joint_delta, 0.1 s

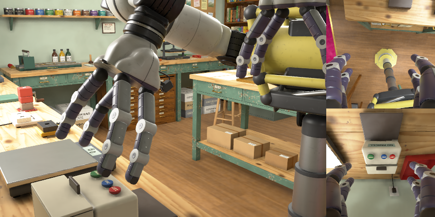R joints 114 24 -107 91 -97 78 171, 871 -175 191, 47 -12 -88, 24 97 0, 199, tips 29 -112 235, 29 113 235, -29 113 235, -29 -112 235. L joints 115 22 -79 110 -61 100 -8, 465 49 315, 0 0 -100, -20 -98 0, 202, tips 29 117 235, 29 -117 234, -29 -117 234, -29 117 234. Torso joints 583. Camera 1235 333 423, -73 -64 -24, -66 75 -1

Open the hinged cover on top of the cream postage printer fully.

R499498494503480492510490t500508500i500493500m500493500r500507500
